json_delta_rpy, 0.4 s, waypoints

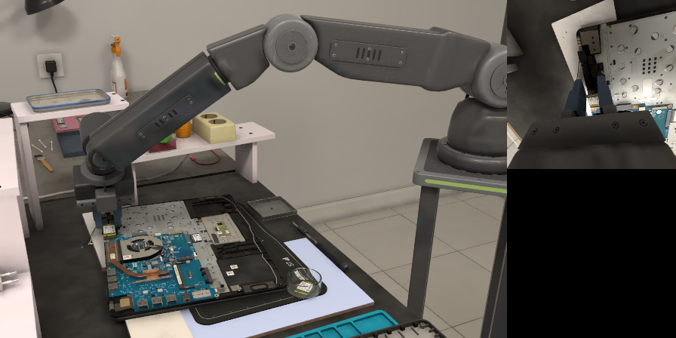R 603 181 47, 22 -27 -94, -79 -62 0, 21. Camera 42 901 477, 34 -87 -36, -93 -36 0

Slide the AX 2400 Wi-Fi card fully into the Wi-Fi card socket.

{"arm": {"position": {"x": -2.0, "y": 2.7, "z": -1.0}, "grip": 0.17}}
